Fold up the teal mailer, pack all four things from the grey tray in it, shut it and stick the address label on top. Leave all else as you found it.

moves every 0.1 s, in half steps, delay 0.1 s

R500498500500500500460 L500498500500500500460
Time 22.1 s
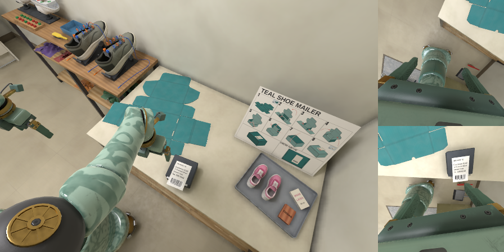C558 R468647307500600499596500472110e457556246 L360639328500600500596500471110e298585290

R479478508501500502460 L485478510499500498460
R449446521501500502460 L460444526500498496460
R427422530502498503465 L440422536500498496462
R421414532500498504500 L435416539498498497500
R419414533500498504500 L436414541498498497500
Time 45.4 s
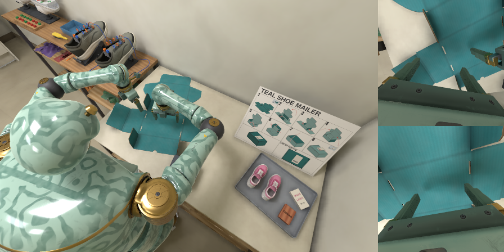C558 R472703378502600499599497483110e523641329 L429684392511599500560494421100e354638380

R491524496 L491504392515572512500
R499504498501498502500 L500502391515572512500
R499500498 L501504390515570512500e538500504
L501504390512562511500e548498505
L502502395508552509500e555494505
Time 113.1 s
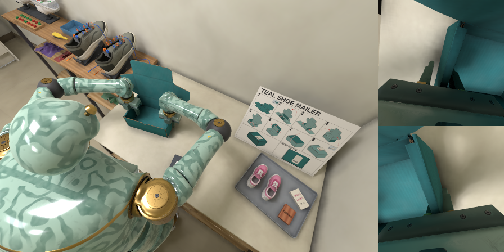C558 R479709374501600500594499467009e528637326 L423706397501600500594500465034e353638380

L496366500500510500500
R502488499 L488374503498522501494
R500444500 L469396510498546501500
R502394499 L448416519500568500500
R506368491 L428434525500580500500
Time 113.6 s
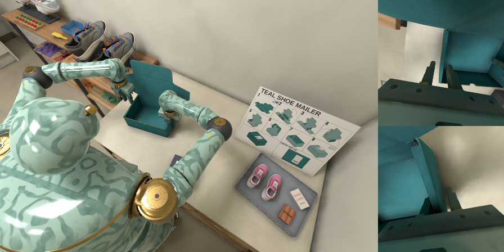C558 R479704374500600500594499467030e529634326 L420677398501600500587500450028e349622380

R520374480500500500540 L421444529500584500500
R553416452500500500540 L422448533499582503500
R583462426498500501529 L427446537499582503500
R602492411497500499500 L438442544501582502500
R607502408 L449438554500582500500
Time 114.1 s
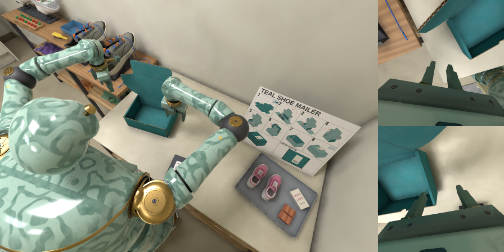C558 R489679365500600501594500467073e539618315 L401662406500600500531500405028e336620376

R606508406499504498500 L457434563500580500500
R605510405499508498500 L469438563501576502500
R605512405497512499500 L483460540501548502500
R606512406497512499500 L494484513501518502500
R608512405497512499500
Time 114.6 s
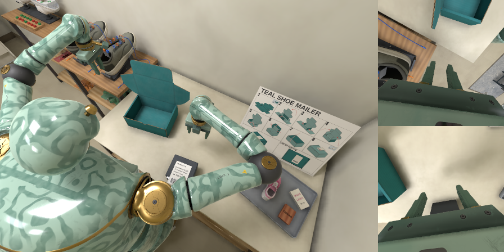C558 R515681342500600501593500462073e555622283 L391647420500600499468499405028e339617376

R607510403499514498500 L500500500
R607510403499514498500 L500500500
R605510405499514498500
R605510405496512498500
R607510403496512498500
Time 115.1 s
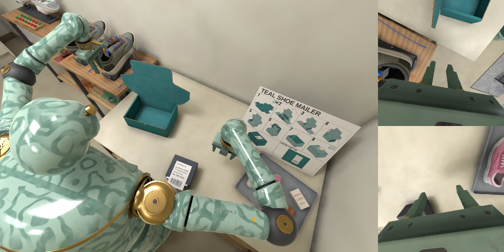C558 R541683318500600501588501452073e555628247 L391647420500600500467499406028e339617376

R606512402499514498500e465518411
R606512402499514498500e463520419
R604510403499514498500e467518440
R602508404499512498500e472514452
R602510404499512498500e476516466
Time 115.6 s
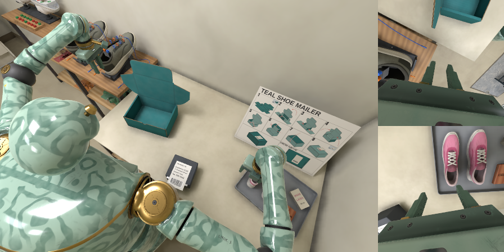C558 R570686292500600500581501441073e545633223 L391647420499600500467500406028e339616376

R602510404499514498500e482510476
R604512403497514499500e494512490
R604506406499512498500e500508500
R601508405499510498500e505506508
R592510413e512506516
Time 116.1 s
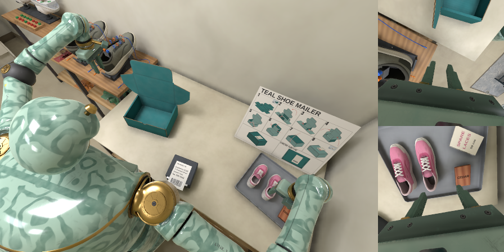C558 R594689270499600501574501433073e543635220 L391647420499600500467500406028e339616376

R562506444e511502514
R526502474e504500507
R506498491498500497500e501500502
hold
hold
